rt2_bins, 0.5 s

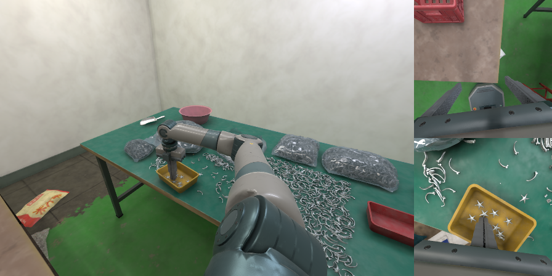R 508 -659 20, 0 0 -100, -100 -5 0, 2. L 616 -32 281, 0 0 -100, 0 -100 0, 128. Camera 90 -87 609, 34 -81 -47, -92 -39 0

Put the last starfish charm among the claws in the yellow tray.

0 127 127 131 128 128 128 230 128 128 128 128 128 128 0
